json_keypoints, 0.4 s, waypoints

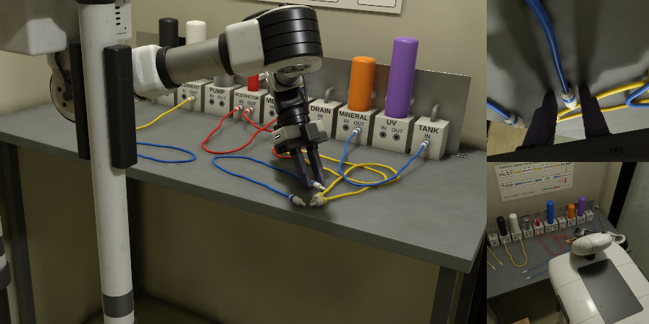R 571 -290 15, -22 -49 -84, 92 -40 0, 26. Base. Camera -470 -717 479, 81 46 -36, 51 -86 4
{"arm": {"points": [596.8, -230.9, 116.5, 549.8, -281.1, 15.5, 591.9, -299.4, 15.5]}, "base": [0.0, 0.0, 0.000]}

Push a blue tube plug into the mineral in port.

{"arm": {"points": [596.8, -230.9, 115.5, 561.7, -286.3, 14.5, 580.0, -294.3, 14.5]}, "base": [-0.1, -0.1, 0.000]}
